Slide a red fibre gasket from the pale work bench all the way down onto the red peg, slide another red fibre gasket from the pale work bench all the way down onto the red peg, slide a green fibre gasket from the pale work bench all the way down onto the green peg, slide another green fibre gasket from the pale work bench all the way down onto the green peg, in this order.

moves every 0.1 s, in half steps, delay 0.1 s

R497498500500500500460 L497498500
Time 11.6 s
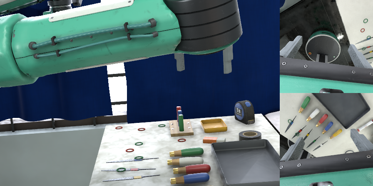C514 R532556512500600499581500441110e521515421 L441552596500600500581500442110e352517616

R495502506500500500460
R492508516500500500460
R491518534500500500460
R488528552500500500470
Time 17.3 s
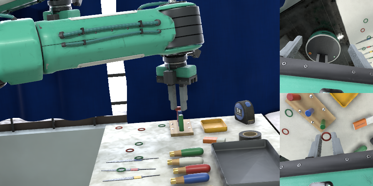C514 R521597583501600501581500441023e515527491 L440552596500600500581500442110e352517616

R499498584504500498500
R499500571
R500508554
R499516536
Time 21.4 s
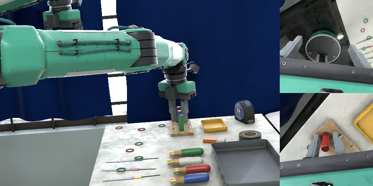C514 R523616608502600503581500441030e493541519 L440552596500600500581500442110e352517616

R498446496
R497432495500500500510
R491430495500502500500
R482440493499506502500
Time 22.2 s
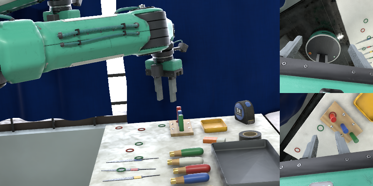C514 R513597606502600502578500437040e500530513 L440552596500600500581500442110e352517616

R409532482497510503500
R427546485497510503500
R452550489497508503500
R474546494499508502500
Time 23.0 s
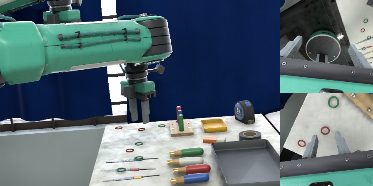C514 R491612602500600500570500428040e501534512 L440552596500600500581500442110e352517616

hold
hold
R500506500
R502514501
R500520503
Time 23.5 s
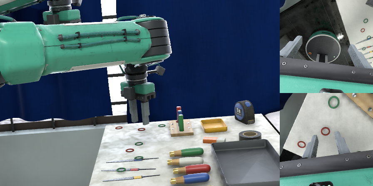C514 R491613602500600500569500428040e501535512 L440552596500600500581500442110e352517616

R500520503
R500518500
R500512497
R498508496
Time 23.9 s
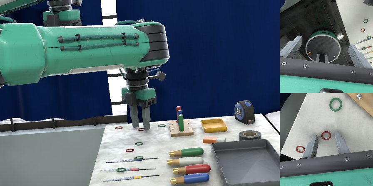C514 R492618603500600499569500428040e499538513 L440552596500600500581500442110e352517616

hold
R498500499
R498500499502500501480
hold
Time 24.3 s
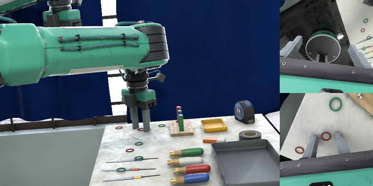C514 R491619603500600500569499428040e499538513 L440552596500600500581500442110e352517616

hold
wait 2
R497500500500500500496
hold
hold
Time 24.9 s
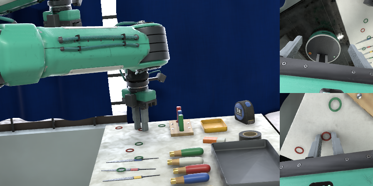C514 R492619603500600500569500428023e499538513 L440552596500600500581500442110e352517616

R498490499
R500476500503500500500
R506456499
R514442499501500498500
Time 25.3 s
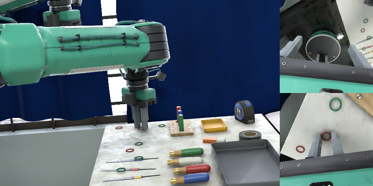C514 R492617603500600500569500428023e500537513 L440552596500600500581500442110e352517616

R534434502
R555436509
R572450510501500498500
R581466512
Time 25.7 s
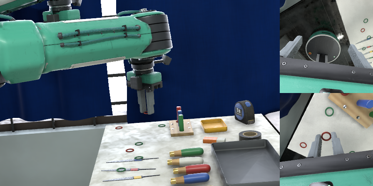C514 R499604604501600501569500428023e501531512 L440552596500600500581500442110e352517616

R578480512
R568492509503500497500
R555502506
R540506504
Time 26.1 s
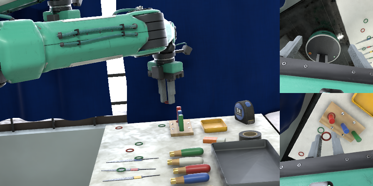C514 R514599607501600502569500428023e499531515 L440552596500600500581500442110e352517616

R523508500
R508510499
hold
R500500497
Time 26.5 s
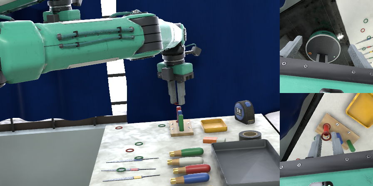C514 R522601608502600502569500428023e496533517 L440552596500600500581500442110e352517616

hold
hold
R497500497
R498504499
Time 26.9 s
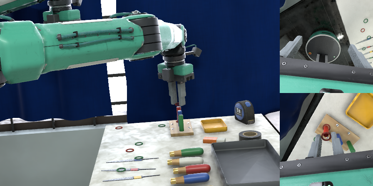C514 R522602608502600502569500428023e496533517 L440552596500600500581500442110e352517616

R498508499
R497512497
R495516496
R498518496
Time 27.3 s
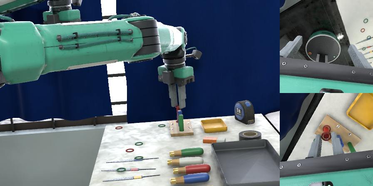C514 R522604608502600502569500428023e495534518 L440552596500600500581500442110e352517616

R498524496
R497528497
R497530497
R498528496
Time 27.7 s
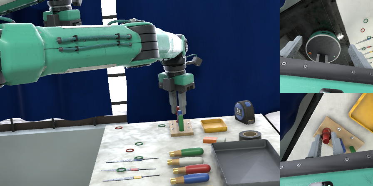C514 R522610608502600502569500428023e494537519 L440552596500600500581500442110e352517616

R498522496501500498500
R498514496
R498508496
R498504496
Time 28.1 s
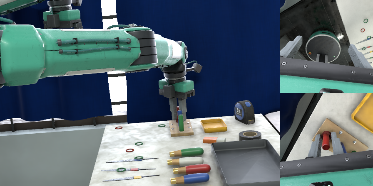C514 R522615608502600503569500428023e493540519 L440552596500600500581500442110e352517616

hold
hold
R497498497500500500510
R497498497500500500507
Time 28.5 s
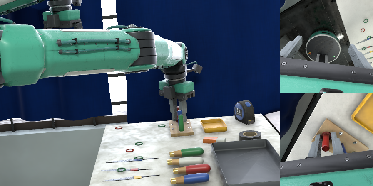C514 R522616608502600503569500428023e492541520 L440552596500600500581500442110e352517616

hold
hold
R498496496
hold
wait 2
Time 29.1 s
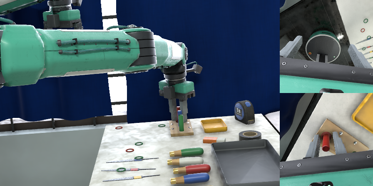C514 R522616608502600503569500428030e492541520 L440552596500600500581500442110e352517616

R498484496
R498470496
R498448496
R497432495500502500509
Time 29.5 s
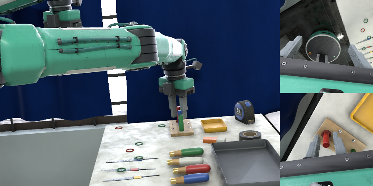C514 R522612608502600503569500428030e493539519 L440552596500600500581500442110e352517616

R494428495500514500500
R485440496499526502500
R464466497497536503500
R443494497497544503500
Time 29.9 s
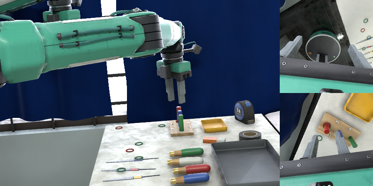C514 R521599608503600502562500421039e496532517 L440552596500600500581500442110e352517616

R438526496499548502500
R448548497500550503500
R467554496500546503500
R483548496500540503500
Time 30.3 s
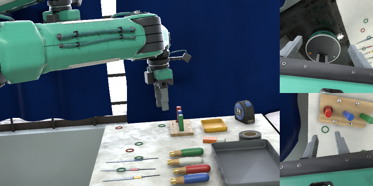C514 R509605608501600500526500403039e497533516 L440552596500600500581500442110e352517616

R493534497500530503500e487516510
R495520496500518503500
R498506499500508500500
hold
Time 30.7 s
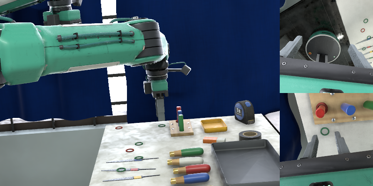C514 R507612607500600500507500400039e496536517 L440552596500600500581500442110e352517616

hold
hold
R498506499
R500514500
R499518502
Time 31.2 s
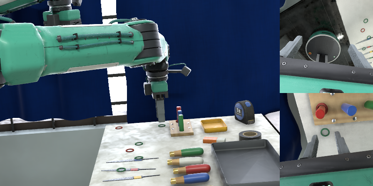C514 R508614608500600500507500400039e495537517 L440552596500600500581500442110e352517616

R499520502
R498516499
R498512499
R500506497
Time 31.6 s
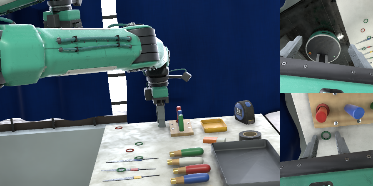C514 R508618608500600500507500400039e494539519 L440552596500600500581500442110e352517616

R498504496
hold
hold
R498500496500500500481
hold
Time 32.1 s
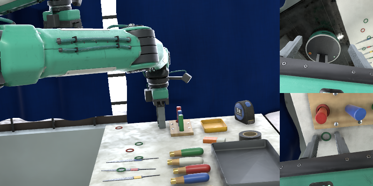C514 R508619608500600500507500400039e493540519 L440552596500600500581500442110e352517616

R498500499
hold
hold
R498500499502500501496
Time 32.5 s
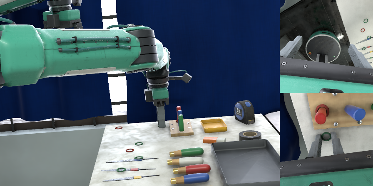C514 R508619608500600499507499400023e493540519 L440552596500600500581500442110e352517616

hold
hold
R497486497501500498500
R498470496
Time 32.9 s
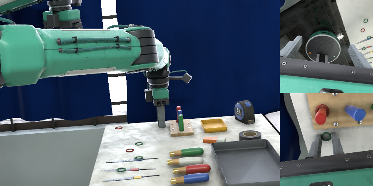C514 R508619608500600500507500400023e493540519 L440552596500600500581500442110e352517616

R504446488
R509430479
R524428458
R536438437
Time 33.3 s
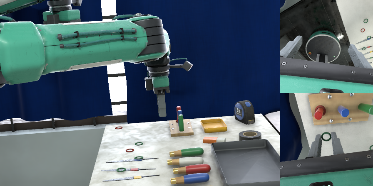C514 R510607605500600500507500400023e498534515 L440552596500600500581500442110e352517616

R542458426
R542478426
R536494437
R528502453
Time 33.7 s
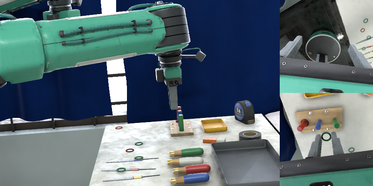C514 R519599590500600501507501400023e510528500 L440552596500600500581500442110e352517616

R516508471
R507512485
hold
hold
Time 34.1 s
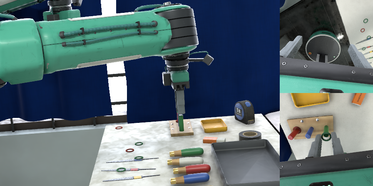C514 R522602585500600500507500400023e514528494 L440552596500600500581500442110e352517616

hold
R497498497
hold
R496502499
R496506502
R497508500
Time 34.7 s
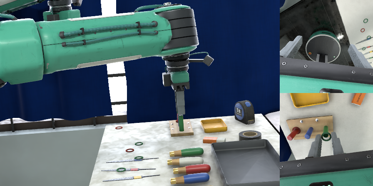C514 R522602585500600500507500400023e514528493 L440552596500600500581500442110e352517616

R498510499
R497514497
R498518499
R498524499
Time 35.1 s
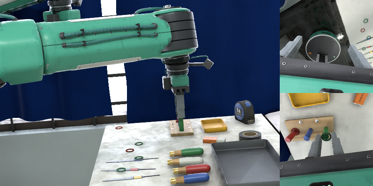C514 R522605585500600500507500400023e513530494 L440552596500600500581500442110e352517616

R498530499
R498532499
R498530499
R498524499
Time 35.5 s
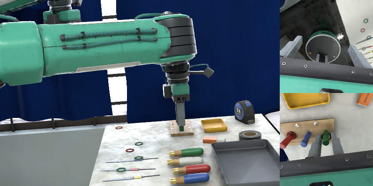C514 R522611585500600500507500400023e513533495 L440552596500600500581500442110e352517616

R497516497
R498508499
R498502499
R498500499
